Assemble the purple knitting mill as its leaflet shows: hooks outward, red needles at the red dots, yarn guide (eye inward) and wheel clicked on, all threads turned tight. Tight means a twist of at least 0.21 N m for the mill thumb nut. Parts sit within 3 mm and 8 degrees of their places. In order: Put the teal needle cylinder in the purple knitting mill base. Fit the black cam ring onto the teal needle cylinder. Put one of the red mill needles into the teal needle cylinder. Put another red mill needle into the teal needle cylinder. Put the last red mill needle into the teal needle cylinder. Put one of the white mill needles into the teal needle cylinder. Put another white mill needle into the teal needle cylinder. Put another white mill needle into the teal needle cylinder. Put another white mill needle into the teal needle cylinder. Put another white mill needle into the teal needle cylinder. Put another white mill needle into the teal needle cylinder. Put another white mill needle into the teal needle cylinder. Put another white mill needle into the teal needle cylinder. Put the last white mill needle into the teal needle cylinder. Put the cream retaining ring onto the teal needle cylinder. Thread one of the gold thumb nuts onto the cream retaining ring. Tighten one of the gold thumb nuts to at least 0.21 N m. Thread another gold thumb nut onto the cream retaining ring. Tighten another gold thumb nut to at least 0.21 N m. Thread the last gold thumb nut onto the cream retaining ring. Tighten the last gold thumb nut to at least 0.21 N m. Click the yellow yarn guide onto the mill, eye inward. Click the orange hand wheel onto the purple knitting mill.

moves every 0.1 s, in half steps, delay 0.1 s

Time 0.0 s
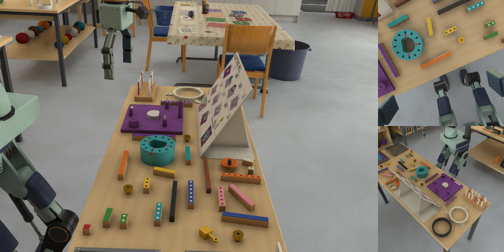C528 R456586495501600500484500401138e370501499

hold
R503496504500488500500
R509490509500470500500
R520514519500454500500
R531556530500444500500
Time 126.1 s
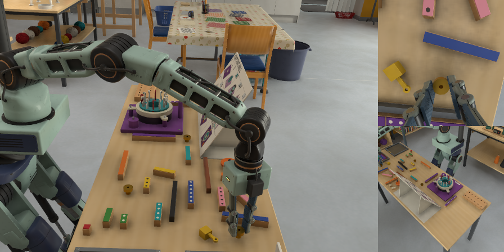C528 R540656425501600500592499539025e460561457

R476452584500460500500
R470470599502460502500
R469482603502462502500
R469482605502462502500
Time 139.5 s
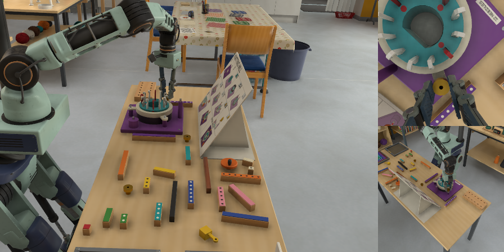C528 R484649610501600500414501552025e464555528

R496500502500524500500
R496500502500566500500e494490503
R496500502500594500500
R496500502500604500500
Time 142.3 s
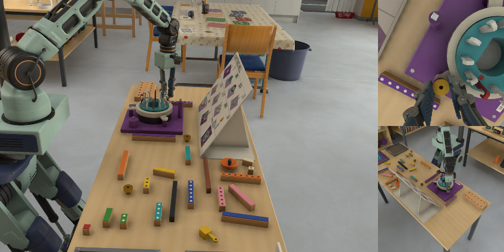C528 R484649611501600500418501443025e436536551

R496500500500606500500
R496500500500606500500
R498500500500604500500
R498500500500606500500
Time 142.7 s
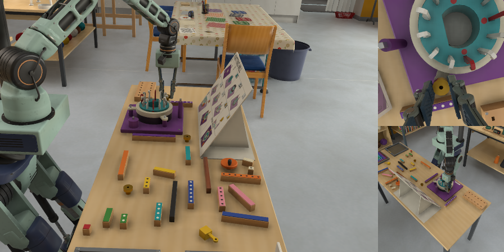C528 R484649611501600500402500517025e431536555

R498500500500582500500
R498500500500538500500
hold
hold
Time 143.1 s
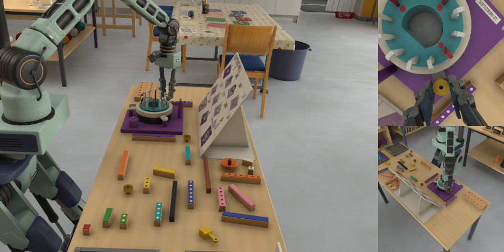C528 R484650611500600500415500552025e429536558

R500500500500500500510
R500500500500500500508
hold
R500498500
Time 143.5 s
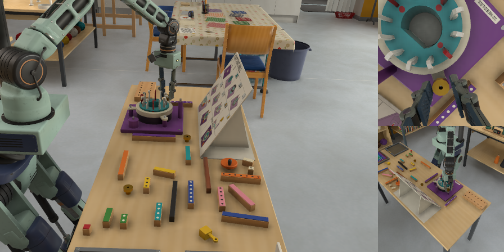C528 R484650611500600500415500552033e429536558

R500498500500492500500
R500500500500456500500
R500500500500416500500
R500500500500398500500
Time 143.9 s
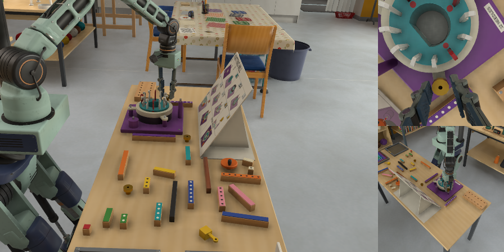C528 R484649611500600500403500523033e430536556

R500500500500396500500e527498475
R500500500500394500500
R500500500500396500500
R500500500500398500500
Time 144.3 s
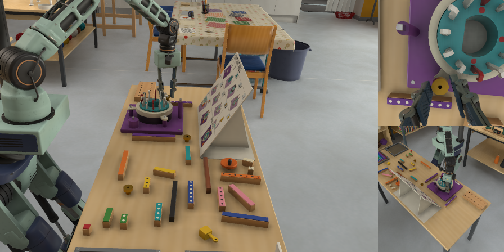C528 R484649611501600501415501448033e436536551

R500502500500394502500
R500500500500396502500
R500500500500396500500
R500500500500396500500
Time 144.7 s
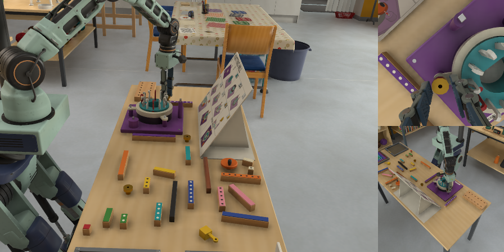C528 R484649611501600501478501403033e440537547

R500500500500396500500
R500500500500394500500
R498500500500396500500
R500500500500396500500e527514477
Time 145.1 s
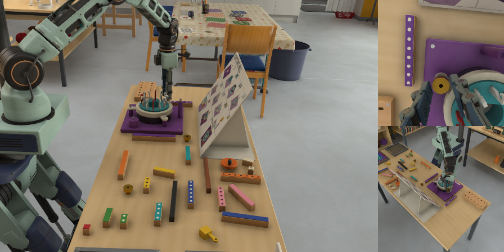C528 R484649611501600501553500415033e445538543

R500500500498398500500
R500500500498396500500
R500500500500396502500
R500500500500394502500
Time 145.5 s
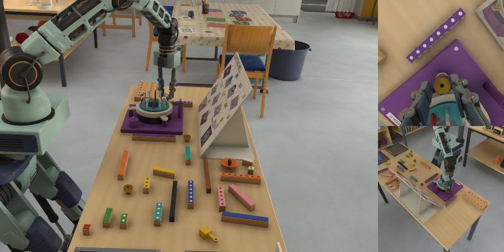C528 R484649611501600501597499477033e450541539

R500500500500394500500
R498500502500396500500
R500500500500398500500
R500500500500398500500e524520483
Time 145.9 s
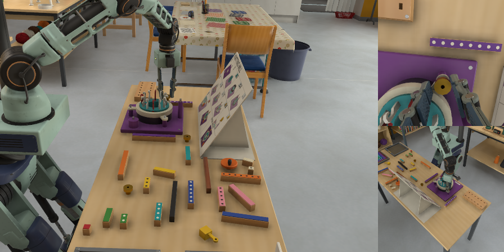C528 R484649611501600501585499552033e454544535

R500502500500394500500
R500500500500396500500
R500500500500396500500
R500500500500396500500
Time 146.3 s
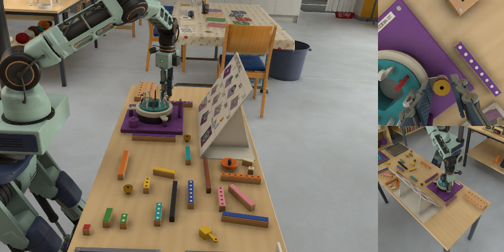C528 R484649611501600501513499599033e459548532

R500500500500396500500
R500500500500396500500e518524488
R500500500500394500500
R500500502500394500500
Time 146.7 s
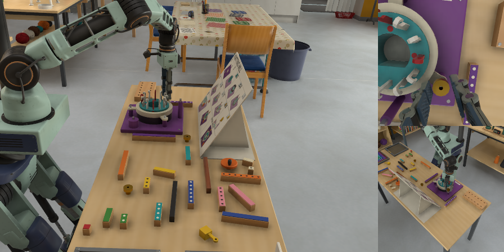C528 R484649611501600501447500585033e462553529

R500500500500404500500
R500500500500440500500
hold
hold
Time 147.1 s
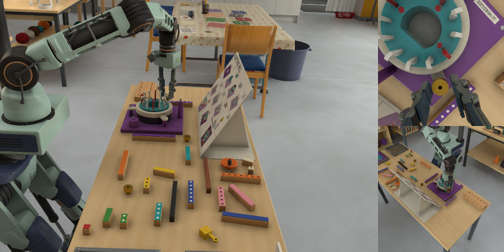C528 R484649611501600501414500552033e464555528

hold
R500500500500500500484
hold
hold
hold
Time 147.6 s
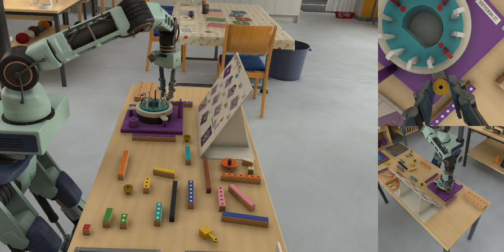C528 R484649610501600501415500552025e464555528

hold
hold
R496500502500524500500
R496500502500566500500e495492505
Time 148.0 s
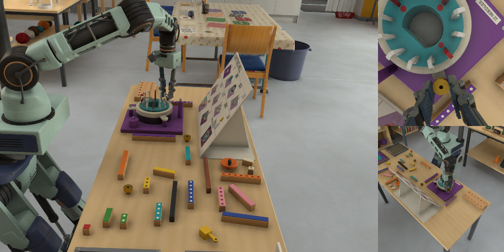C528 R484649610501600501418500557025e463555528

R496500502500594500500
R496500502500606500500
R498500502500606500500
R498500502500606500500
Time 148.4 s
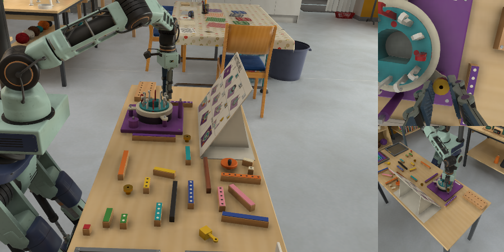C528 R484649611501600500488500599025e461551531

R498500500500604500500
R498500500500604500500e487484508
R498500500500606500500
R498500500500606500500
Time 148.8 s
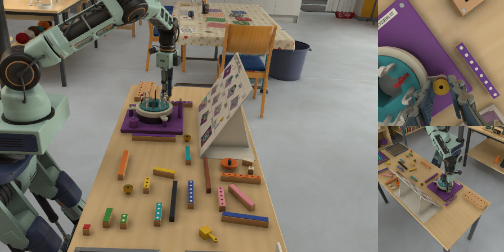C528 R484649611501600500553499584025e457547533

R498500500500606500500
R496500498500604500500
R496500498500604500500
R496500498500604500500
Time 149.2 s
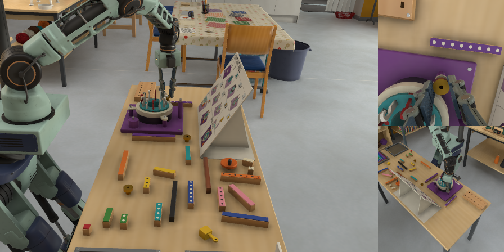C528 R484649611501600501599499512025e453543537

R496500498500606500500
R496500498500604500500e482488514
R496500498498604500500
R496500498500604500500
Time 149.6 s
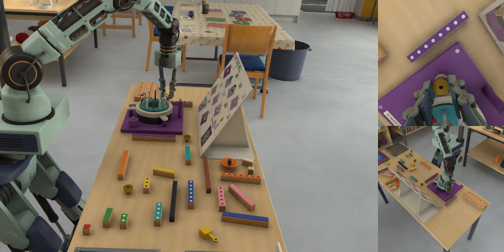C528 R485649611501600501584500446025e449540540

R496500498500604500500
R494500497500604500500
R494500497500604502500
R494500497500604502500
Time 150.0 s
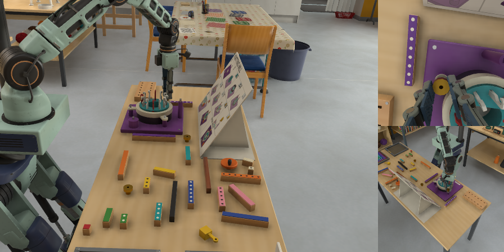C528 R485649611501600501521501402025e443537544

R494500499500604502500
R494500499500606502500
R496500500500606502500e482496518
R496500500500604500500
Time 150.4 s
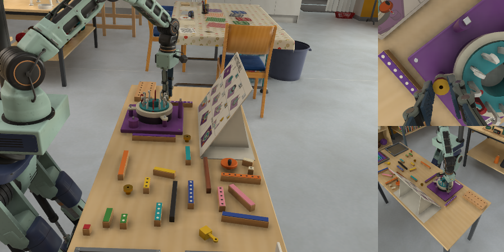C528 R484649611501600501446501416025e439536549

R496500500500604500500
R496500500500604500500
R496500500500604500500
R496500500500604500500
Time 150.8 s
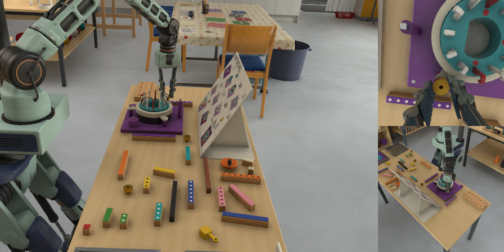C528 R484649611501600501402501478025e434536553

R498500502500604500500
R498500502500604500500e482502516
R498500500500582500500
R498500500500542500500
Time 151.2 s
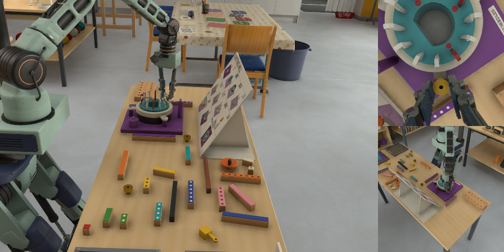C528 R484649611501600500414500551025e430536557

hold
hold
R500500500500498500510
R500500500500500500508
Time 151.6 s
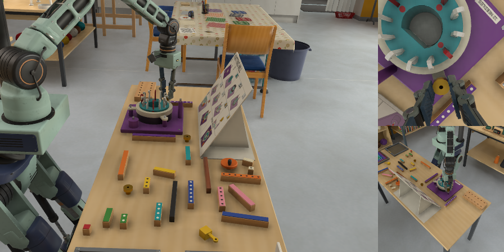C528 R484649611501600501415500552025e429536557

R500500500500500500500
R500500500
R500500500500492500500
R500500500500456500500
